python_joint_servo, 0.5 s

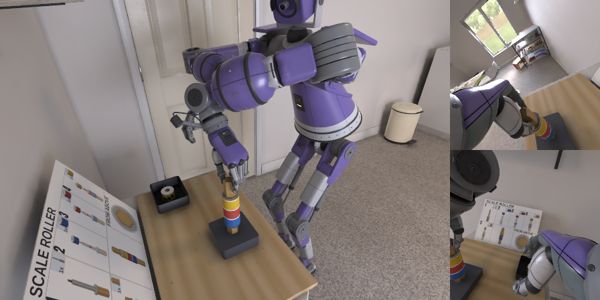R joints 110 25 -90 121 -142 80 -67, 483 72 236, 14 40 -91, 99 -11 11, 58, tips 15 10 124, 24 83 125, 6 83 125, -10 40 66. L joints -43 142 55 94 89 -101 150, 507 292 211, 1 0 -100, 20 -98 0, 16, tips 15 -25 124, 16 -69 125, 6 -44 74, -10 -41 66. Torso joints 448. Base. Camera 712 745 607, -35 -78 -51, -90 44 -7
right.servo_j([1.920, 0.434, -1.563, 2.115, -2.473, 1.402, -1.163])
right.gripper.move(0.058)
right.move_thumb(0.015, 0.010, 0.124)
right.move_index(0.024, 0.083, 0.125)
right.move_middle(0.006, 0.083, 0.125)
right.move_ring(-0.010, 0.040, 0.066)
left.servo_j([-0.752, 2.472, 0.961, 1.641, 1.548, -1.769, 2.626])
left.gripper.move(0.016)
left.move_thumb(0.015, -0.025, 0.124)
left.move_index(0.016, -0.069, 0.125)
left.move_middle(0.006, -0.044, 0.074)
left.move_ring(-0.010, -0.041, 0.066)
torso.move(0.448)
base.move(0.000, 0.000, 0.000)

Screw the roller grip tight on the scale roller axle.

right.servo_j([1.920, 0.435, -1.563, 2.116, -2.473, 1.401, -1.163])
right.move_thumb(0.015, 0.009, 0.124)
right.move_middle(0.006, 0.084, 0.125)
left.servo_j([-0.765, 2.497, 0.964, 1.584, 1.600, -1.794, 2.679])
left.gripper.move(0.000)
left.move_thumb(0.016, -0.045, 0.118)
left.move_index(0.018, -0.049, 0.119)
left.move_middle(0.006, -0.044, 0.071)
left.move_ring(-0.010, -0.041, 0.063)
